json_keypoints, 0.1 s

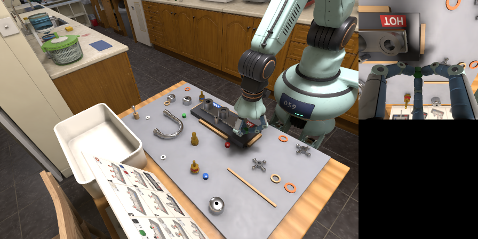R 454 -9 958, 1 0 -100, 49 87 1, 15, tips 0 -16 132, 13 7 132, -13 8 132. Base. Camera 898 259 1472, -41 -63 -66, -77 62 -12
{"arm": {"points": [451.9, -9.1, 1077.8, 445.0, -23.9, 957.6, 462.2, 6.4, 957.9], "thumb": [0.0, -15.9, 131.9], "index": [13.0, 7.3, 131.7], "middle": [-13.4, 7.6, 131.6]}, "base": [0.0, 0.0, 0.000]}

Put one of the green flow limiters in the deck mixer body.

{"arm": {"points": [426.6, -40.4, 1084.6, 422.3, -49.6, 964.6, 432.4, -31.9, 964.6], "thumb": [0.0, -12.6, 130.0], "index": [7.3, 4.1, 128.1], "middle": [-7.2, 4.3, 127.7]}, "base": [0.0, -0.1, 0.000]}
